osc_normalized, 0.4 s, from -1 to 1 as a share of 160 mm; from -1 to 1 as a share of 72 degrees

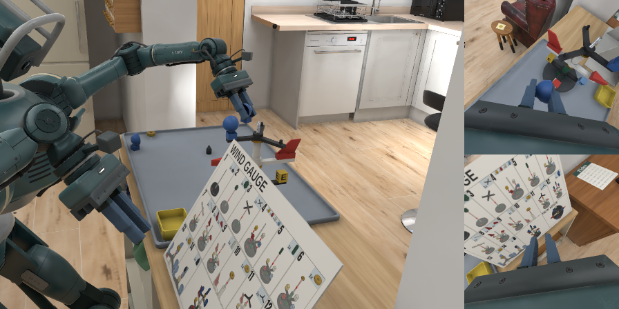R 403 -341 1046, 66 -12 -74, -18 -98 0, 16. L 582 256 1035, 50 -45 -74, -67 -74 -1, 22. Base. Camera 541 -933 1450, 0 91 -41, 100 2 4

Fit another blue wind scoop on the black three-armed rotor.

[0.000, 0.000, 0.000, 0.000, 0.000, 0.000, 0.71, 0.193, -0.482, 0.283, 0.004, -0.006, 0.010, 1.00, 0.000, 0.000, 0.000]
